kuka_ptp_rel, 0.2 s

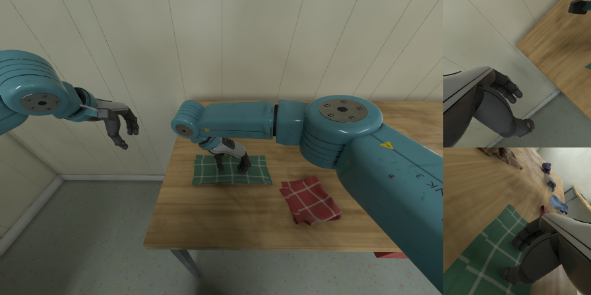R joints 105 -6 -102 67 -96 114 -18, 530 -30 818, 0 0 -100, 0 -100 0, 42, tips 15 18 124, 21 75 125, 4 75 125. L joints 94 61 -65 121 63 -85 55, 545 260 933, 0 -1 -100, -100 1 0, 43, tips 15 -18 124, 21 -76 126, 4 -76 125. Torso joints 174. Base. Head 0 45. Camera 210 0 1228, 71 0 -71, 0 -100 0

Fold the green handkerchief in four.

R: PTP_REL {A1 -0.33, A2 -0.10, A3 -0.13, A4 -0.25, A5 -0.25, A6 -0.20, A7 -0.07}
L: PTP_REL {A1 -0.01, A2 -0.04, A3 -0.02, A4 -0.10, A5 -0.01, A6 0.03, A7 -0.05}
L: GRIP(43.8)
